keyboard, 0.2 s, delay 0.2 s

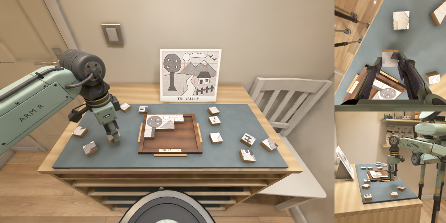R -192 384 283, -1 100 0, -57 0 82, 39. Base. Head 0 45. Camera 467, 0 70 71, 100 0 0

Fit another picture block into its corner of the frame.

> d20 s3 e20 x10
